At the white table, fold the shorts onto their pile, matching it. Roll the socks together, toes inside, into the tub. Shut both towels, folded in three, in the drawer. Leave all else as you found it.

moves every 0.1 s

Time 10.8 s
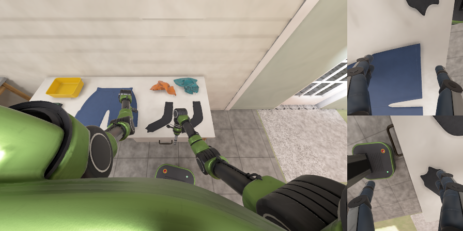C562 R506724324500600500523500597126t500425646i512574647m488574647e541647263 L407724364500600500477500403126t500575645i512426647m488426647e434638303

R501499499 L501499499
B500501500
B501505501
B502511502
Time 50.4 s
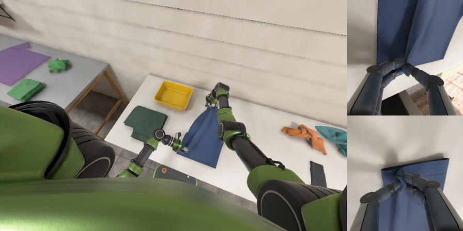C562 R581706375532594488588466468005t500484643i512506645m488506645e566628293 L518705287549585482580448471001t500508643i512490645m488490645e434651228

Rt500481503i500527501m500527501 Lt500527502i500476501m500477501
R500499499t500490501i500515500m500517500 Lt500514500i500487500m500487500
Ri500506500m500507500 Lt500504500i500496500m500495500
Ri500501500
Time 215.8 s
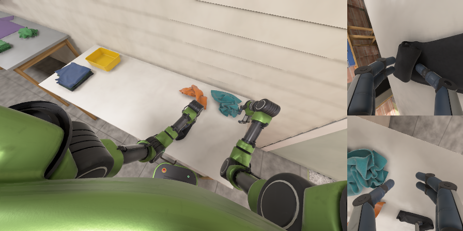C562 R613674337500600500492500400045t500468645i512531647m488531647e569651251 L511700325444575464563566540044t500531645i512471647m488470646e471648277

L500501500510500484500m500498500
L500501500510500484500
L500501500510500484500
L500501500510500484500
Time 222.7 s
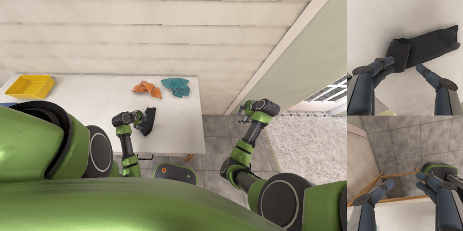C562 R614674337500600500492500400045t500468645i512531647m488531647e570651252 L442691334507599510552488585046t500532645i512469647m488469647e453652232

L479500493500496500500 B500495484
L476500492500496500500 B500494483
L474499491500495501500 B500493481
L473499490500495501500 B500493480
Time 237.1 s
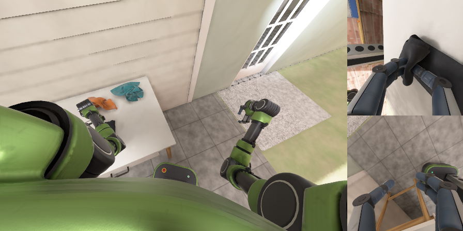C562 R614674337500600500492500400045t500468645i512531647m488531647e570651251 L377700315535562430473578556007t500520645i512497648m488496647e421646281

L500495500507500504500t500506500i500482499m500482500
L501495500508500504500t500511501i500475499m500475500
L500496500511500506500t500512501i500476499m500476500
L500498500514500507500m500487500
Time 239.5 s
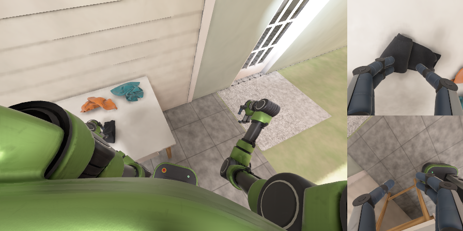C562 R614674337500600500492500400045t500468645i512531647m488531647e570651252 L377690316496599509456490589045t500532645i512470646m488469647e456654247

L504491491503500502500
hold
hold
hold
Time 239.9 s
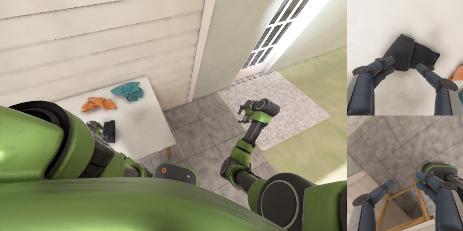C562 R614674337500600500492500400045t500468645i512531647m488531647e570651252 L378689315494599511456488589045t500532645i512470646m488469647e458654246

L501502496500502500500t500504500i500495500m500496500
L502504492501505500500t500505500m500495500
L504508488501508500500
L504511485501511500500
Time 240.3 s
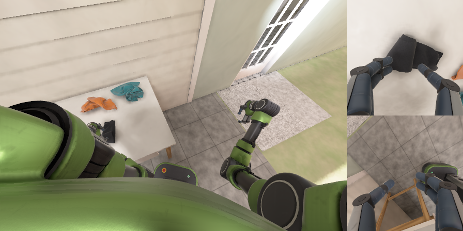C562 R614674337500600500492500400045t500468645i512531647m488531647e570651252 L379690312495599512462487592054t500536645i512465646m488465647e460654245

L505514484501514500500
L504515485501516500500
L503518489501514500500
L501519493500511500500
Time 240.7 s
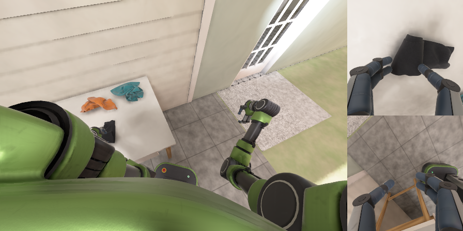C562 R614674337500600500492500400045t500468645i512531647m488531647e570651252 L380696308497599514478486596055t500537645i512465646m488465646e462653246

L500521497
L499521500
L499518501
L499514501
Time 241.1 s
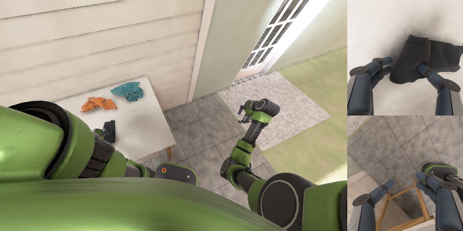C562 R614674337500600500492500400045t500468645i512531647m488531647e570651252 L380702308497599513481486597055t500537645i512465646m488465646e462653246

L500508501
L500504500
hold
hold
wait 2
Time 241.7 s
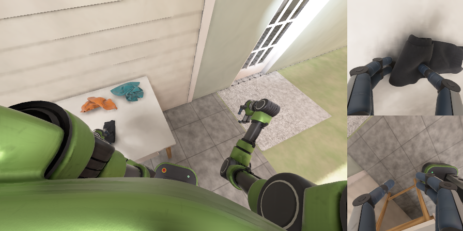C562 R614674338500600500492500400045t500468645i512531647m488531647e570651252 L380704308497599514481486597055t500537645i512465646m488465646e462653246

L500501499t500499500
hold
L500502499
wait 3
L500501500500500499500t500500501
hold
hold
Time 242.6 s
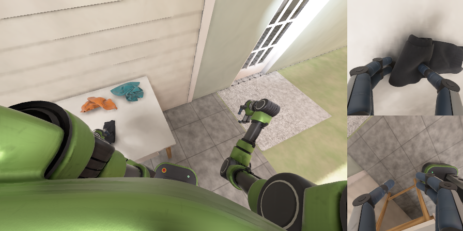C562 R614674338500600500492500400045t500468645i512531647m488531647e570651252 L380704309498599514481486597055t500537646i512465646m488465646e462654246

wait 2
Lt500494500i500505500m500505500
L499501500
L499501501m500505500
L499502502t500494499i500505500m500505500
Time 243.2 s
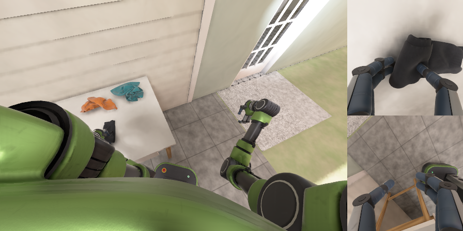C562 R614674338500600500492500400045t500468645i512531647m488531647e570651252 L380704309498599514481486597047t500533646i512469646m488469647e462654246

L499502502t500494499i500505500m500505500
L499501502i500505500m500505500
L499501502t500495500i500505500m500505500
L500501502i500505500m500505500
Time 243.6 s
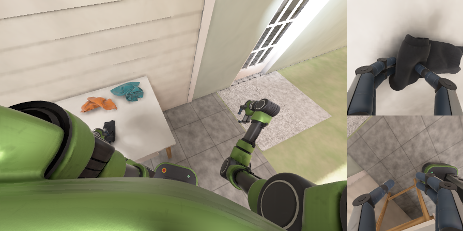C562 R614674338500600500492500400045t500468645i512531647m488531647e570651252 L379704310498599514481486597038t500529645i512474646m488474647e461654246

L500502502t500496500i500505500m500505500
L500502502t500495500i500505500m500505500
L499502502i500505500m500505500
L499501502t500495500i500505500m500505500
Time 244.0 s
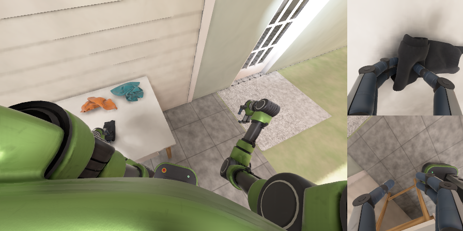C562 R614674338500600500492500400045t500468645i512531647m488531647e570651252 L379704311498599514481486597031t500526645i512479647m488478647e460654246

L499502502t500495500i500505500m500506500
L499502502t500495500i500505500m500506500
L499502502t500495500i500505500m500506500
L499502502t500500499i500506500m500506500
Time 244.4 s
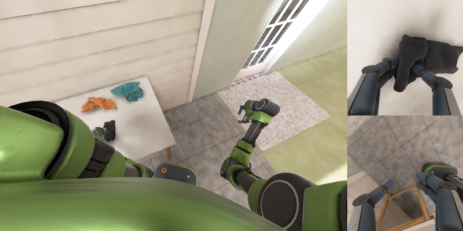C562 R614674338500600500492500400045t500468645i512531647m488531647e570651252 L379704312498599514481486597022t500523646i512483647m488483647e459654247

L499502502t500501500i500506500m500507500
L499501502i500507499m500507499
L499501502i500507499m500508499
Li500507499m500508499
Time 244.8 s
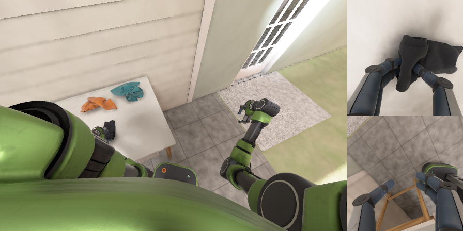C562 R614674338500600500492500400045t500468645i512531647m488531647e570651252 L379704313498599514481486597019t500524646i512488647m488489647e459654247

Li500506499m500507499
Li500507499m500507499
Li500507499m500508499
hold
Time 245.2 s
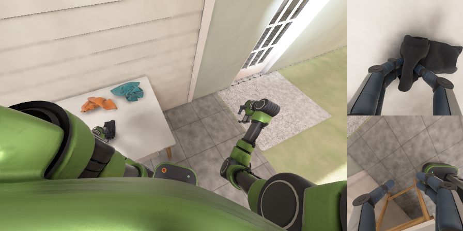C562 R614674338500600500492500400045t500468645i512531647m488531647e570651252 L379704313498599514481486597016t500526646i512492648m488493648e459654247

Li500507499
Li500503499m500504498
Lt500493498i500506497m500507497
Lt500488497i500508496m500510496
Lt500486496i500510495m500511495
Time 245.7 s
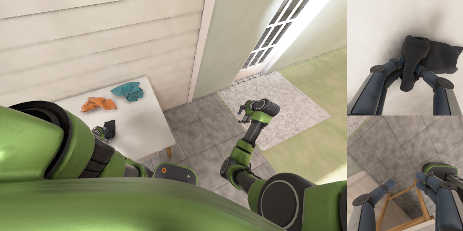C562 R614674338500600500492500400045t500468645i512531647m488531647e570651252 L379704313498599514481486597012t500525646i512495647m488497647e459654247

hold
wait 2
L500499500497500500500
L499496501494500499500
L499491503490499498500
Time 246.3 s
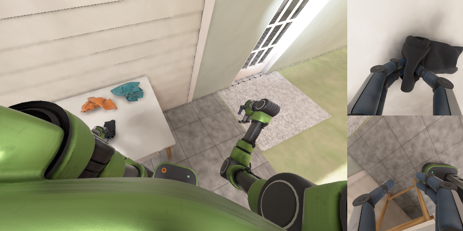C562 R614674338500600500492500400045t500468645i512531647m488531647e570651252 L379703313498599511481488597011t500524645i512496646m488498647e458654247

L498488504486499497500
L498487505483499497500
L497487506481499497500
L497489506481499496500
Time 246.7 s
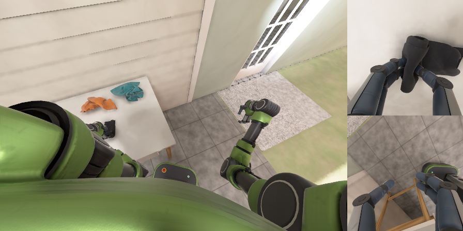C562 R614674337500600500492500400045t500468645i512531647m488531647e570651252 L379700314501600494480506598010t500524645i512496646m488498647e451655251

L497491506481499496500
L497493506481499495500
L498494506480499495500
L498495507480499495500
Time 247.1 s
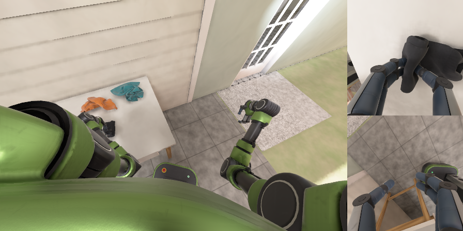C562 R614674337500600500492500400045t500468645i512531647m488531647e570651252 L378697316506596472480529593009t500523645i512496646m488498647e441654259

L498496508480499496500
L497498509481498496500
L496500511481498496500
L495501513481498495500
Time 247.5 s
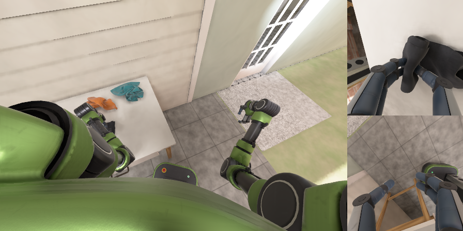C562 R614674337500600500492500400045t500468645i512531647m488531647e570651251 L377696318512586451480551584009t500523645i512496646m488498647e432652269

L494502515481498495500
L494502515482498495500
L495503515482498496500
L495504514484498496500
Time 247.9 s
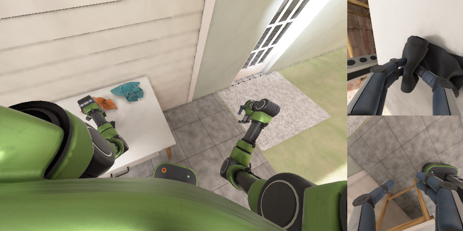C562 R614674337500600500492500400045t500468645i512531647m488531647e570651251 L375697323518572433482569570009t500523645i512496646m488498647e424647281

L495505514485498496500
L496506511488499497500m500509496
L497505508491499497500
L499503504
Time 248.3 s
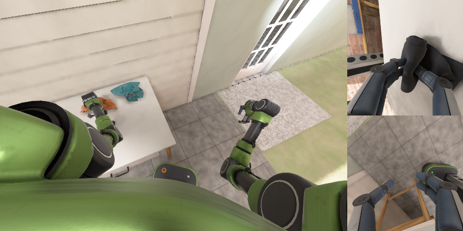C562 R614674337500600500492500400045t500468645i512531647m488531647e570651251 L374699327522560423484580558008t500522645i512496646m488498647e417640292

L500501502498500499500
hold
hold
L500499499
